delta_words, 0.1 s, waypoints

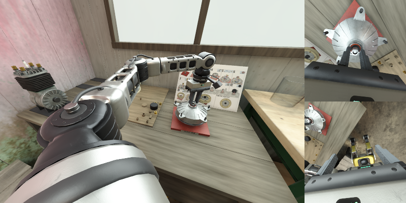R 246 -35 85, 0 100 0, 51 0 -86, 110. L 224 310 453, 0 100 0, -96 0 -29, 27. Base. Head 60 34. Camera 453, 0 57 82, 100 0 0

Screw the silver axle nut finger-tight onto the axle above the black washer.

R left 1 L right 0 ccw 17 E499500
